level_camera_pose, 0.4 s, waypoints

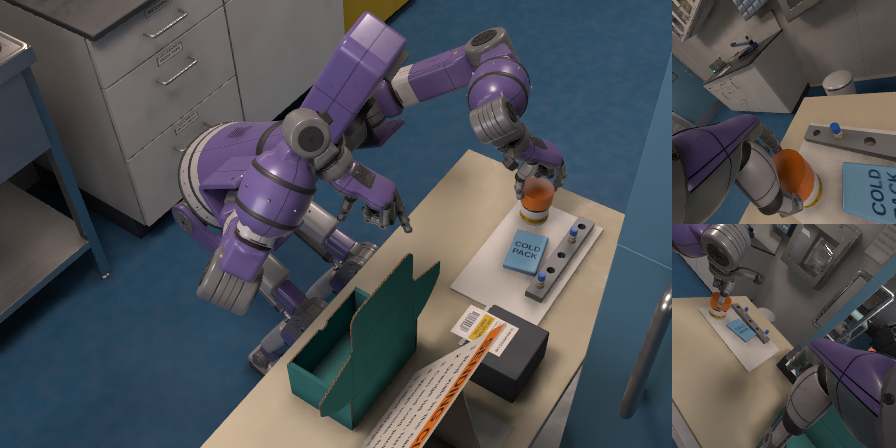R 8 1065 992, 0 100 0, 96 0 -29, 72, tips 15 -12 123, 16 106 124, 6 44 74, -10 40 66. L 334 1192 1180, 0 100 0, -97 0 -25, 37, tips 15 -11 124, 15 -82 125, 6 -45 63, -10 -43 56. Base. Camera 1275, -4 73 68, 100 6 0
R502766498500600500596500471072t500500500i500500500m500500500r500500500 L584798545500600500403500475037t500500500i500500500m500500500r500500500 B500500500

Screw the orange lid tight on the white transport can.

L584802545500600500403500475022t503466493i504534492
